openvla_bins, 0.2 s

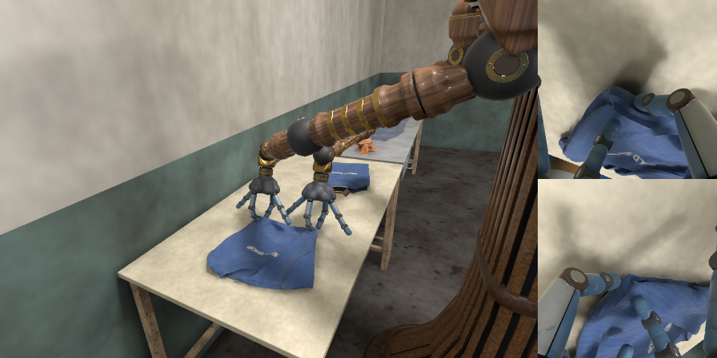R 182 186 1187, -10 99 13, -66 3 -75, 33, tips 0 -27 179, 143 0 160, 0 26 179, -146 0 158. L -32 163 1275, -10 99 12, 66 -2 75, 34, tips 0 27 179, 145 0 158, 0 -27 179, -145 0 159. Base. Camera 1492, -6 -92 -39

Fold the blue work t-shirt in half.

128 128 128 128 128 128 42 128 128 128 129 128 127 128 128 128 128 128 128 128 128 128 128 128 128 43 128 128 128 128 128 128 128 128 128 128 128 128 128 128 128
